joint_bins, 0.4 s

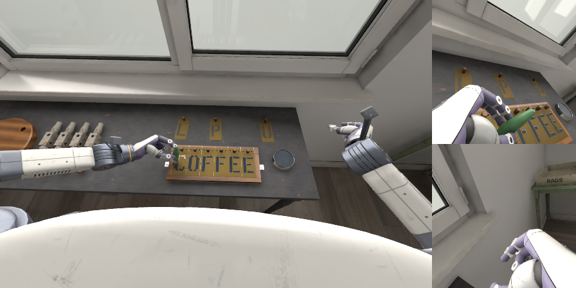R joints -14 55 -4 128 -3 -70 133, 498 -400 956, 74 20 -64, 26 -96 0, 21, tips 15 22 124, 15 72 125, 6 43 74, -10 40 66, -22 39 60. L joints 57 74 -108 111 33 17 99, 391 182 875, -16 -89 -44, -98 11 13, 14, tips 15 -31 124, 25 -60 126, 5 -61 125, -10 -43 56, -22 -42 51. Torso joints 745. Base. Head 4 60. Camera 117 4 1439, 50 4 -87, 7 -100 0

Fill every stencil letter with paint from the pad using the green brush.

128 128 128 128 128 128 128 55 128 128 128 128 128 128 128 128 128 128 128 128 128 128 128 138 129 123 130 123 126 138 1 128 128 128 128 128 128 128 128 128 128 128 128 128 128 128 128 128 128 128 128 128
